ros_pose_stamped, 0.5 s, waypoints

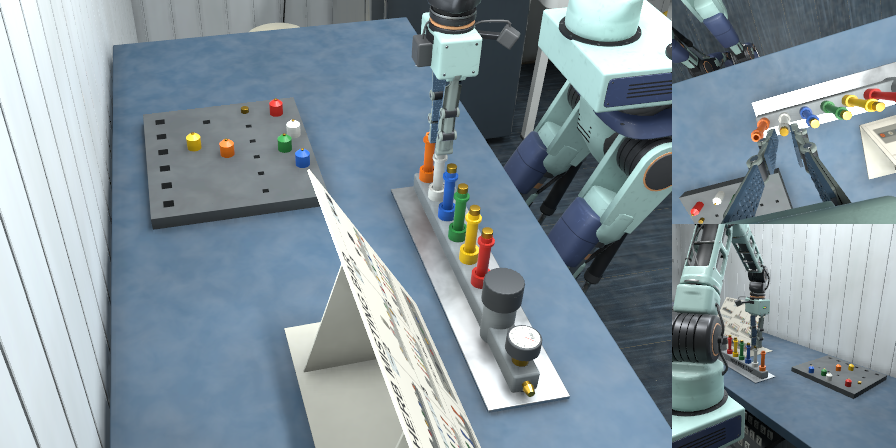R 431 299 154, 1 0 -100, 0 100 0, 24. Base. Camera 794 1314 834, -15 -77 -62, -98 20 -1
pose: {position: {x: 0.4309, y: 0.2986, z: 0.1544}, orientation: {x: 0.001, y: 1.000, z: -0.002, w: 0.003}}
gripper: {position: 0.0238}
base: {forward: 0.0000, left: 0.0000, turn_left: 0.000}

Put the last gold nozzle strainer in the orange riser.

pose: {position: {x: 0.4870, y: 0.2234, z: 0.1620}, orientation: {x: -0.002, y: 1.000, z: -0.001, w: 0.011}}
gripper: {position: 0.0279}
base: {forward: -0.0001, left: 0.0002, turn_left: 0.000}
